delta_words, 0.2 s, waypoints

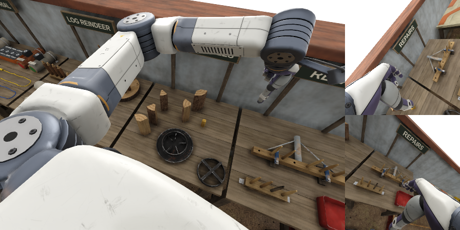R 464 473 -24, 0 100 0, 57 0 82, 96, tips 15 -12 123, 21 106 124, 4 106 125, -13 107 122, -28 104 102. L 293 346 327, 0 100 0, -78 0 -63, 47, tips 15 -3 125, 15 -88 126, 6 -44 75, -10 -40 67, -21 -39 60. Base. Head 35 55. Camera 1602, 0 82 58, 100 0 0

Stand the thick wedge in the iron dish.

R left 1 tipaway 0 L left 59 down 35 away 15 tipnear 1 cw 18 close 5t500498500i500503500m500500500r500500500l500500500 B500500500
